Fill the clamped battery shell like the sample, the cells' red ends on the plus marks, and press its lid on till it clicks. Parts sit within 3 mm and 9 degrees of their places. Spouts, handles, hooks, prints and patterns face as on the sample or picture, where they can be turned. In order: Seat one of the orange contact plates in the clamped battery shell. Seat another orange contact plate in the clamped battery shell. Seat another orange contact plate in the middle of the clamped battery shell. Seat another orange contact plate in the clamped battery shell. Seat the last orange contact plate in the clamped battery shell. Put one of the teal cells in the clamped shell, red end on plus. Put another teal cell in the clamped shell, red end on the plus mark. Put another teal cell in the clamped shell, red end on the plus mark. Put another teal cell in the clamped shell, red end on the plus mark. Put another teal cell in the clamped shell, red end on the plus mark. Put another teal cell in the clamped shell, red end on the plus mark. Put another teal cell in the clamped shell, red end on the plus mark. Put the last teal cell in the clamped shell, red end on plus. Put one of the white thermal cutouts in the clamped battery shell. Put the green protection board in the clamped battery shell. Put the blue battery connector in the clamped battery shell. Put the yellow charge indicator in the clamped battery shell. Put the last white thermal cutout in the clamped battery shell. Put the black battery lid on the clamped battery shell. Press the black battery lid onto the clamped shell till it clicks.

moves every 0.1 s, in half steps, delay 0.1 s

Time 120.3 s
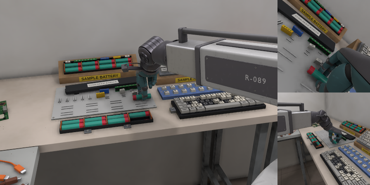C526 R499618488500600500483500598016t515533621i524564623m506564622r492531577l482532570e523566442

Ri499494498m500494497r500499496
R499498502i499492498m500492497r500499496l502499496
R499484502t501512496r500499496l501499496
R502470501r500499496l501499496
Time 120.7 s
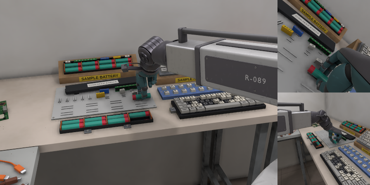C526 R499617488500600500483500598014t516535620i524564622m507563621r492530573l483531564e523565442

R502466501500498500500m499493498r500499496l501499496
R501472498500492500500t501513495r500499496l501500497
R499482494497480501500r500499496l501500497
R498488489496468499500t501514495i499492498r500499496
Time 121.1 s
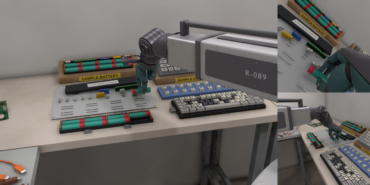C526 R499611487500600499476501597014t516534621i524563622m506563622r492529569l484530559e525560442

R499494483494452498500
R499498476494436498500m500493497r500500496l500501499
R497500472493424496500
R495500468494414494500
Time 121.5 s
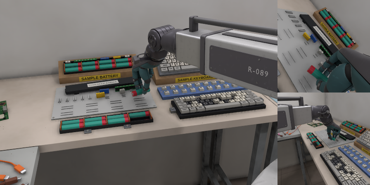C526 R498611481505600496431506572013t515534621i524563622m506563622r492528565l483531557e531558444

R494500465496410492500
R495500463497408491500
R494500462499408490500
R495500461504406491500
